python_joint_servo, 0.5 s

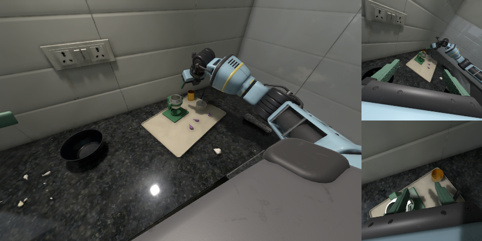R joints 93 41 -55 72 -126 72 26, 717 -363 160, 58 -1 -82, -4 -100 -2, 65. L joints 12 118 18 132 1 8 -55, 456 181 366, 56 -78 -30, -74 -62 24, 110. Torso joints 440. Base. Head -27 45. Camera 167 -37 514, 63 -32 -71, -46 -89 0
right.servo_j([1.625, 0.719, -0.961, 1.248, -2.193, 1.265, 0.447])
right.gripper.move(0.065)
left.servo_j([0.203, 2.058, 0.320, 2.308, 0.025, 0.145, -0.957])
left.gripper.move(0.110)
torso.move(0.440)
base.move(0.000, 0.000, 0.000)
head.move(-0.473, 0.785)

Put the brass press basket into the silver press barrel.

right.servo_j([1.690, 0.561, -0.986, 0.768, -2.238, 1.181, 0.382])
left.servo_j([0.205, 2.058, 0.318, 2.309, 0.025, 0.145, -0.957])
